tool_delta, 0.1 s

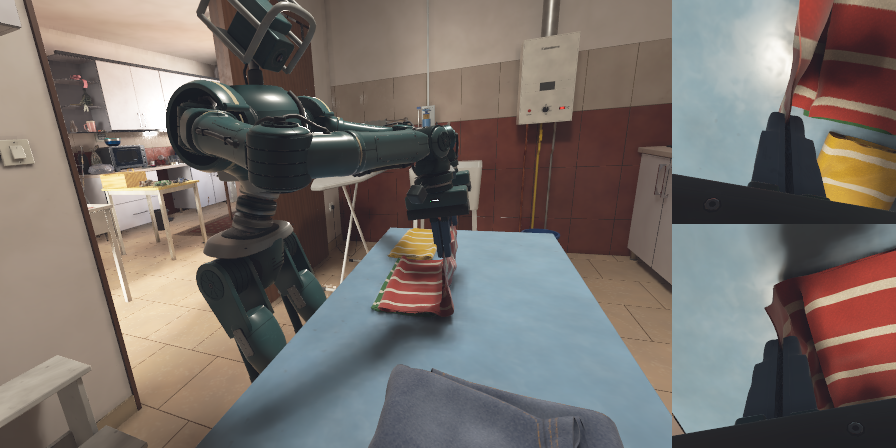R 196 233 622, 13 99 -5, -91 14 39, 2. L 282 233 833, 14 99 -5, -91 15 40, 2. Base. Camera 1172, -2 25 97, 100 8 0

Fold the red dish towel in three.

R500514499501500500498 L500515498501500500498 B500500500
